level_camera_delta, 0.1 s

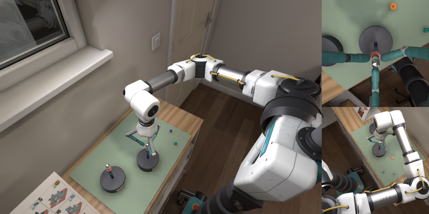R -32 750 413, 0 100 -1, 99 0 -14, 24, tips 0 -18 167, 16 9 168, -15 9 167. Camera 1763, 3 75 66, 100 -4 0

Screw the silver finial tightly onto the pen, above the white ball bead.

R500500499500428500501t500500500i500500500m500500500
